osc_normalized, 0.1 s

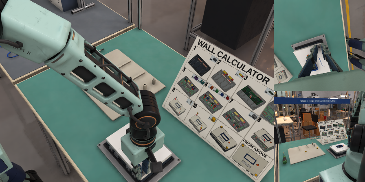R 379 -322 74, 0 0 -100, -100 6 0, 16. Base. Camera 140 -582 790, 44 52 -73, 76 -65 0

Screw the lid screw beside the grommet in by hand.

[0.000, 0.000, 0.000, 0.000, 0.000, 0.000, 0.76, 0.000, 0.000, 0.000]
